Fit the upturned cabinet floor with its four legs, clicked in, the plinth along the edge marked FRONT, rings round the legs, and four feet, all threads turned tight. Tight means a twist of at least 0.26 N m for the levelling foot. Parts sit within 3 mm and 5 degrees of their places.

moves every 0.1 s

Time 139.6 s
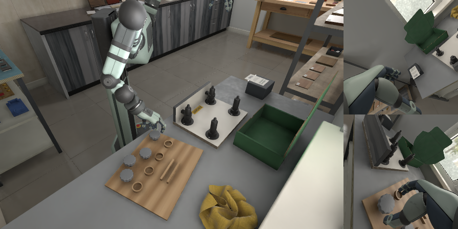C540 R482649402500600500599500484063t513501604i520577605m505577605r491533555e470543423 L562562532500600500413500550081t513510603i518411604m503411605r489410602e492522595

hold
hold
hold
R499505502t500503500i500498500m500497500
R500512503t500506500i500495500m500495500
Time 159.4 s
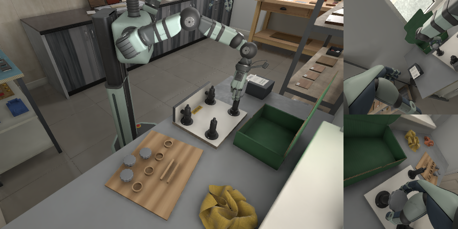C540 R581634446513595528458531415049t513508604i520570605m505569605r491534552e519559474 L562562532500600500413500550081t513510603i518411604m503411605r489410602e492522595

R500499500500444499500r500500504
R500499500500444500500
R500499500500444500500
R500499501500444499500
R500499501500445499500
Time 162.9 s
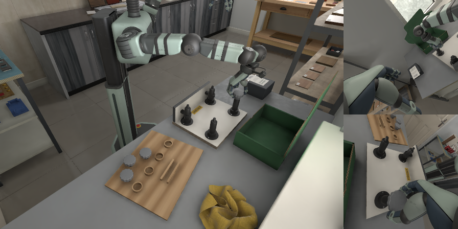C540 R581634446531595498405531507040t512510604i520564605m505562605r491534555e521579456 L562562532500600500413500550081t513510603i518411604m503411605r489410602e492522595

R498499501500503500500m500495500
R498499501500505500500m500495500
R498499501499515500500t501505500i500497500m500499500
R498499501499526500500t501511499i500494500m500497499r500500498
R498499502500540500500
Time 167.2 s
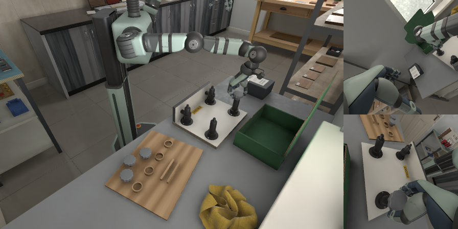C540 R581635446531595495406531515035t512513604i520563605m504559604r491536547e525582471 L562562532500600500413500550081t513510603i518411604m503411605r489410602e492522595

hold
hold
R496499500500499500500t501508499i500497499m500497499
R496499500500497500500t500501500i500499500m500499500e500496501
R497498500500493500500t500499500i500501500m500501500e499490500
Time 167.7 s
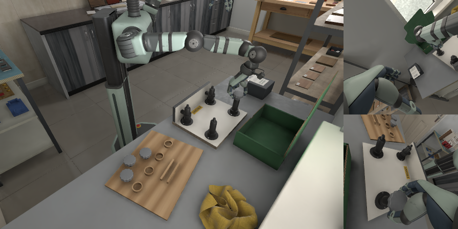C540 R581635446531595496406531514037t511511604i520563605m504559604r491536547e525581471 L562562532500600500413500550081t513510603i518411604m503411605r489410602e492522595

R497498500500488500500
R497499500500476500500i500501500m500502500
R498499500500463500500t500499500i500502500m500502500
R498498500499452501500t499496500i500505500m500506500
R498497500499446502500t499495500i500506500m500510500r500499504
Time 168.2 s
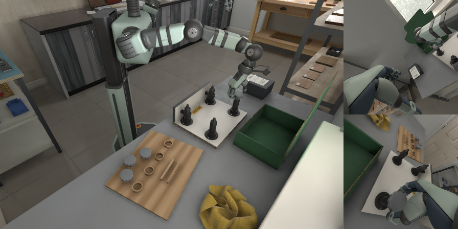C540 R581635446528595511412530463043t512509604i520566605m504562605r491536547e523570474 L562562532500600500413500550081t513510603i518411604m503411605r489410602e492522595

R498497500498444503500t500496500i500505500r500497505
R499498500497443502500t501500500m501505500r500498506
R500498500497443501500r500499505
R500498500496443501500
R500498500496444500500t500501500r500500502
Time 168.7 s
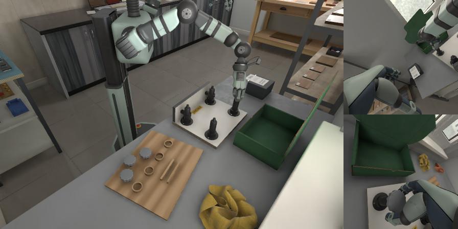C540 R580634446500597523499523403051t513507604i520571605m505571605r491534554e516553477 L562562532500600500413500550081t513510603i518411604m503411605r489410602e492522595

R501498500497444499500
R501498501497444498500
R501498501497444497500
R500497501498443498500
R500498502500443499500
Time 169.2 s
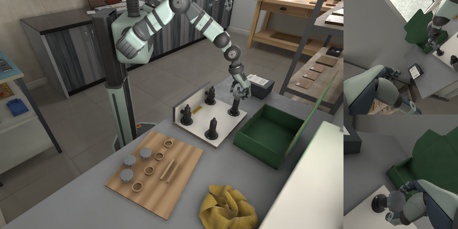C540 R580634445484598509584518449052t513507604i520572605m505571605r491534555e509542472 L562562532500600500413500550081t513510603i518411604m503411605r489410602e492522595

R500499503500443499500i500500501m500500501
R500499503500442499500i500499501
R500498503500443499500i500499500
R499499502501444500500
R498499502501443500500
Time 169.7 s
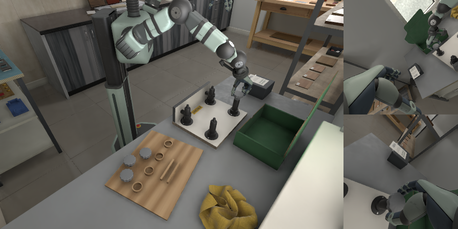C540 R580634446484598492586518548051t513507604i520571605m505571606r491534555e509547457 L562562532500600500413500550081t513510603i518411604m503411605r489410602e492522595

R497499502500443499500
R497499503500443499500
R497500503500443500500
R497499500500448499500e511561482
R497499497500452499500t499502500e510548497
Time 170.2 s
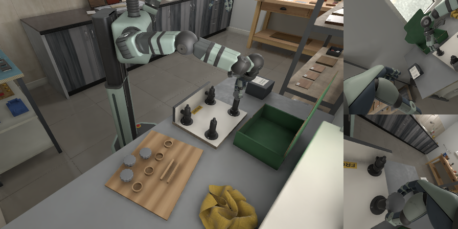C540 R581634446500598482503518598052t513507604i520571605m505571606r491534555e515572444 L562562532500600501413500550081t513510603i518411604m503411605r489410602e492522595

R496498500500458500500
R495498503500466500500t500501500
R496498503500478500500
R497499502500490500500
hold
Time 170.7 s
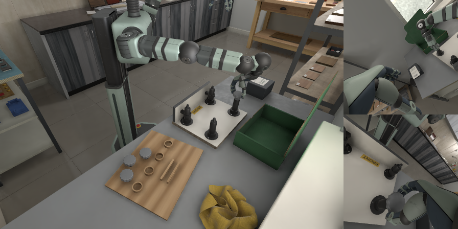C540 R580634446507599484461517590051t513508604i520571605m505571606r491534555e519584448 L562562532500600500413500550081t513510603i518411604m503411605r489410602e492522595

hold
hold
hold
hold
R498499504
hold
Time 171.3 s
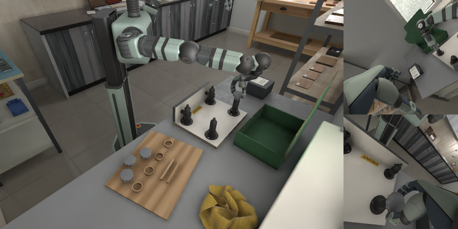C540 R580634446507599484461517591051t513508604i520571605m505571606r491534555e519584449 L562562532500600500413500550081t513510603i518411604m503411605r489410602e492522595

hold
hold
R497499503500501500500i500496500m500496499
R497499504500502500500i500495500m500495499
R497499503500503500500i500495500m500495500
R497499502500503500500i500495500m500495500
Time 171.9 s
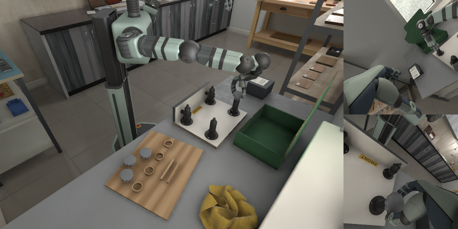C540 R580634447506599484463517591048t513506604i520567605m505567605r491534555e519583448 L562562532500600501413500550081t513510603i518411604m503411605r489410602e492522595

R497499502499503500500t500501500i500495500m500495500
R497499502499503500500i500498500m500495500
R498499501500503500500t501507500i500498500m500498500
R498499501500505500500t502522498i499492499m500493498r500500499
R498499501500514500500t503534494i499486497m500487496r500500497
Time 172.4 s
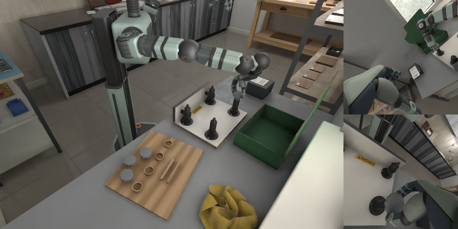C540 R580634447505598483470517594044t512507604i520564605m505563605r491534555e518582447 L562562532500600500413500550081t513510603i518411604m503411605r489410602e492522595

R498499502500526500500t504537491i498484496m499485494
R499499503500538500500t505537490i498482495m499483494
R499500504500547500500r500500498
R499499504500552500500r500500498
R498499502500553500500t508537490i498483496r500500498
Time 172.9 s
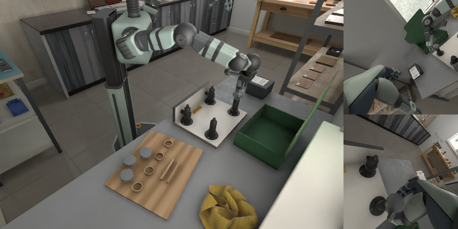C540 R581634447493598484538517591042t509508604i520562605m504562605r491534551e513563447 L562562532500600501413500550081t513510603i518411604m503411605r489410602e492522595

R499500501500554500500
R498500500499553501500r500501498
R498500500499553501500
R498500499499553501500
R497500500499552501500i498481495r500501498
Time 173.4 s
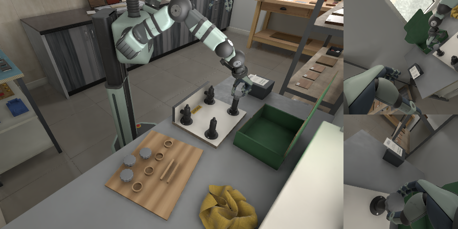C540 R581634446483599497597517519042t511509604i520563605m504563605r491535549e508545460 L562562532500600501413500550081t513510603i518411604m503411605r489410602e492522595

R497501501499553501500
R496501501500553501500
R496501502500552501500
R497502502500552502500
R497503502500551502500
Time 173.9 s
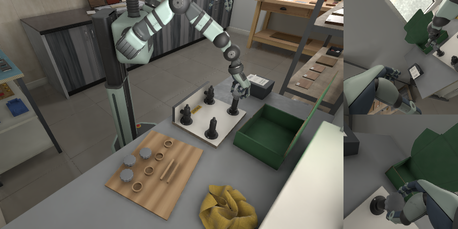C540 R580634446488598513570517431042t512509604i520564605m504563605r491536547e509542473 L561562532500600501413500550081t513510603i518411604m503411605r489410602e492522595

R497504502500548501500
R498505503500542501500
R498505503500535502500
R498506503501529502500
R498506503501527501500
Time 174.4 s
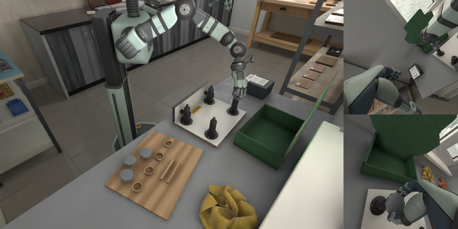C540 R580634446500599517508517402041t508509604i521563605m505563605r491536547e515550479 L561562532500600500413500550081t513510603i518411604m503411605r489410602e492522595

R498505503501527501500t511536490r500501500
R498505503501527501500
R497505503501525501500t515536490
R497505503501520501500
R498505503501514502500
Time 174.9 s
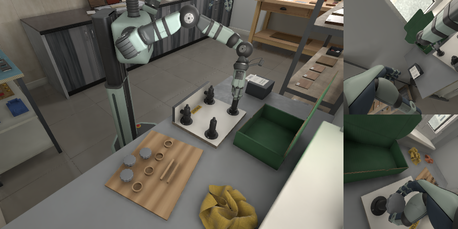C540 R580634446507598516468517407041t506509604i521562605m505564605r491536547e519559480 L561562532500600500413500550081t513510603i518411604m503411605r489410602e492522595

R498505503501510501500t517536490i496482495m499481494
R499500500500499500500
Rt520537490
hold
hold
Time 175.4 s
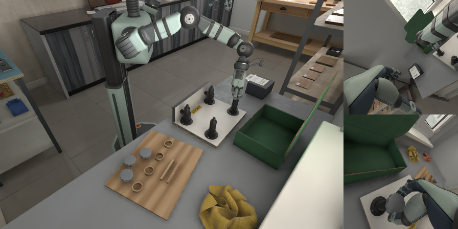C540 R580634446508599515464517408041t508509604i520562605m505563605r491536547e519559480 L561562533500600500413500550081t513510603i518411604m503411605r489410602e492522595

hold
R499500500500500500500t518538489m499483494
hold
hold
hold
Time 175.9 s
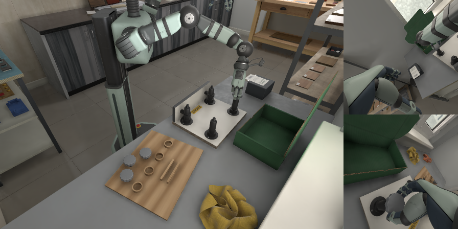C540 R580634445508599514465516408042t511508604i520562605m504563605r491536547e519558480 L562562532500600500413500550081t513510603i518411604m503411605r489410602e492522595

Rt514537490m500484495
R500500501501501500500t508518498i498491498m500492498
R500500501501500500500t499500500i501500500m500501500
R500500501501499500500i500501500
R500500501501498500500t501500500
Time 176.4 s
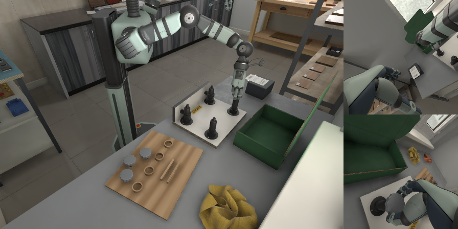C540 R580634445507599515466517407045t509506604i520564605m504564605r491536547e519558480 L562562532500600500413500550081t513510603i518411604m503411605r489410602e492522595

R499499501501497500500t501500500i500501500m500501500
R499499501500496500500t501499500i500501500m500501500
R500499501500493500500t501496500i500505500m500505500r500500501
R499497501500492500500t502496500i500509500m501510500r500499504
R498490500500494500500t502495500i500511500m501513500r500498505
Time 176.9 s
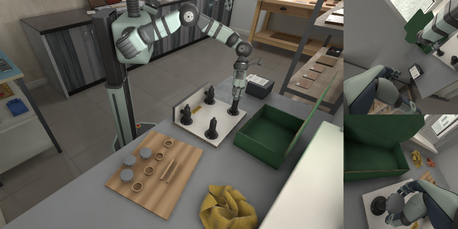C540 R580634446506599516474517405051t510504604i520568605m504568605r491536547e518556480 L562562532500600500413500550081t513510603i518411604m503411605r489410602e492522595

R496483499500495500500t502497500m501508500r500498506
R486482492499493500500t501499500m501503500
R473485483497491499500r500499503
R460489475497490499500t500501500
R451492470498490499500r500500501
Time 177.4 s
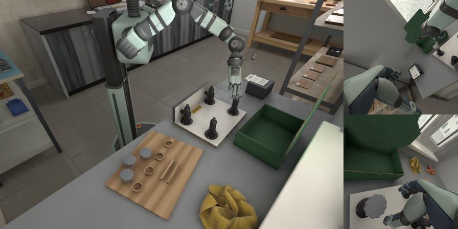C540 R573627441504599514488514402064t512501604i520577605m505578605r491534554e509542476 L562562532500600500413500550081t513510603i518411604m503411605r489410602e492522595

R446495466498492499500
R444497465498493500500
R443498464498493500500
R443499464498492500500
R443499464498491500500
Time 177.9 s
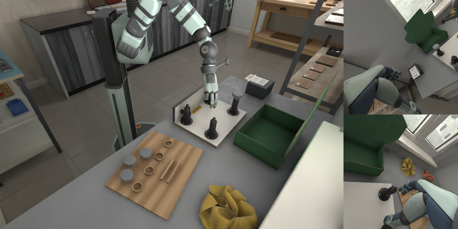C540 R540625420504599511505511401064t512501604i520577605m505577605r491534555e490527463 L562562532500600500413500550081t513510603i518411604m503411605r489410602e492522595

R444499465498491500500
R444499465498491500500e467490483
R443499464497490500500e475492494
R443500464497490500500e484494500
R443501465498491501500e492498497
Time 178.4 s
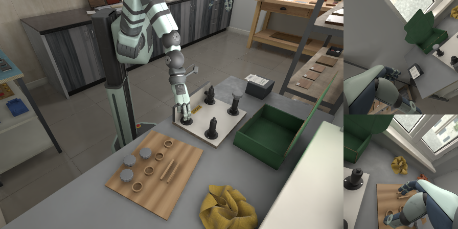C540 R510625400502600508523507403064t512501604i520577605m505577605r491534555e474522456 L561562532500600500413500550081t513510603i518411604m503411605r489410602e492522595

R444504465498492501500e497503489
R444508464498491500500e500508479
R447515466497489500500e504515468
R452521470497489500500e507523460
R462528477497489500500e510530457
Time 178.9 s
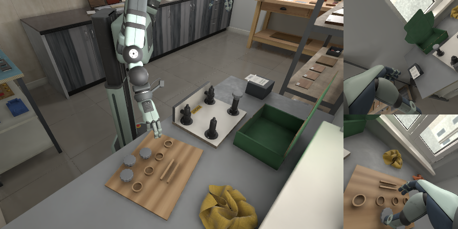C540 R482632382501600504540504408064t512501604i520577605m505577605r491534555e474528443 L561562532500600500413500550081t513510603i518411604m503411605r489410602e492522595

R473531484497490500500e509534459
R484530492498491500500e502529466
R491526497498493500500
R496520500499496500500
R498514501500498500500
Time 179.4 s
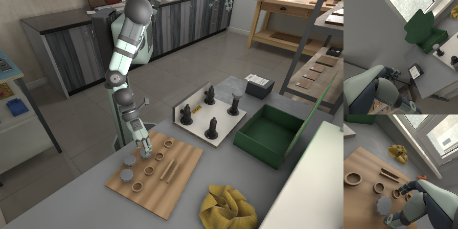C540 R474647377500600501553501415064t512501604i520577605m505577605r491534555e474541427 L562562532500600501413500550081t513510603i518411604m503411605r489410602e492522595

hold
R500501501
hold
hold
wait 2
R500499501
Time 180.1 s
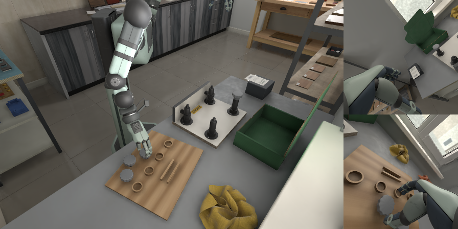C540 R474649377500600501553501415064t512501604i520577605m505577605r491534555e474542425 L562562532500600501413500550081t513510603i518411604m503411605r489410602e492522595

R501499500
hold
hold
hold
R499505502t500505500i500496500m500496500
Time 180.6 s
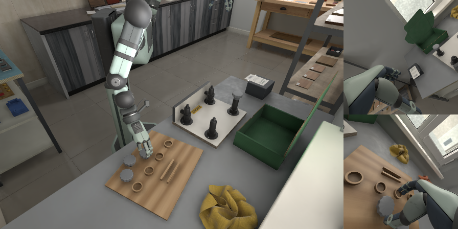C540 R475649377500600501553501415063t512501604i520577605m505577605r491534555e474542425 L562562532500600501413500550081t513510603i518411604m503411605r489410602e492522595

R500512503499500500500t500506500i500495500m500495500
R500516503t500506500i500495500m500495500
R500517503t500505500i500495500m500495500
R500514502t500505500i500495500m500495500
R499510501t500505500i500495500m500495500
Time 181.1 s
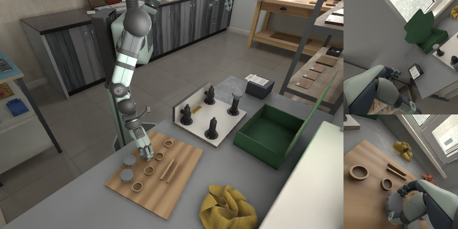C540 R475657377500600500553501415047t512509604i520569605m505569605r491534555e473548421 L562562532500600501413500550081t513510603i518411604m503411605r489410602e492522595

Rt500499500i500495500m500495500
Rt500498500i500495500m500498500
Rt500506500i500498500m500498500
R499499501t501515499i499497500m500497499r500500498
Rt502521497i499495499m500493498
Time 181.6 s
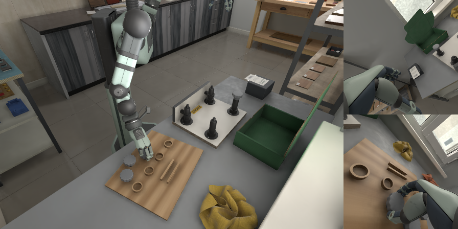C540 R475658377499600500553501415043t512511604i520567605m505567605r491534554e473549420 L562562532500600500413500550081t513510603i518411604m503411605r489410602e492522595

Rt502518497i499493499r500500497
Rt501517497i499490499m500490498
Rr500500498
R500498502r500500498
R500491502500498500500r500500498
R500481501500495500500
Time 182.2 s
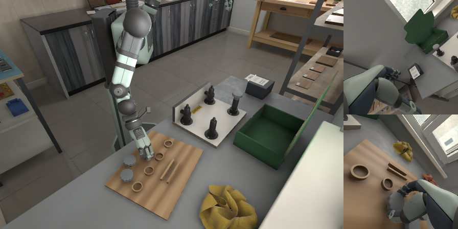C540 R475657378499600500554501416042t513512604i520566605m505567605r491534550e473548421 L562562532500600501413500550081t513510603i518411604m503411605r489410602e492522595

R500471501500491500500t501518497r500501498
R501464503500487500500
R505459505500482500500e506485516
R509457507500479499500r500501498e507486516
R513459509500477500500
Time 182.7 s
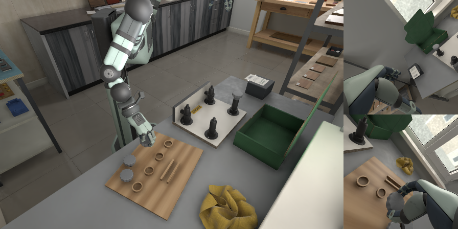C540 R478638379499600500575501434042t513512604i520566606m505567605r491535548e475539429 L561562532500600500413500550081t513510603i518411604m503411605r489410602e492522595

R517463512500477500500
R521469515500477500500
R524475517500477500500
R529481520500477500500
R533486522500477499500
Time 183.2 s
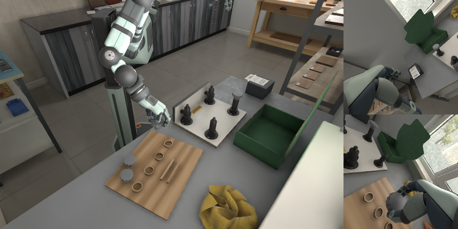C540 R490623387499600500596501471042t513512604i520566606m505567605r491536547e476532437 L561562532500600501413500550081t513510603i518411604m503411605r489410602e492522595

R538492526501477499500
R541496529501477500500
R542498532500477500500
R542499534500477499500
R540499537500477499500
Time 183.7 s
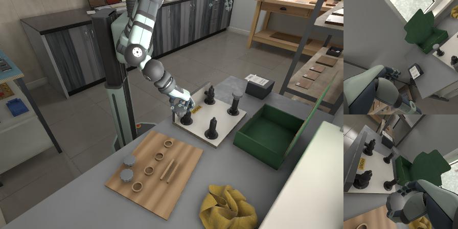C540 R512621402499600500599501514042t513512604i520566606m505567605r491536547e484532443 L562562532500600501413500550081t513510603i518411604m503411605r489410602e492522595

R538499539500477500500
R535499540500477500500
R533499542500477500500e511501512
R531499544501477499500
R529498546500477499500e508500512
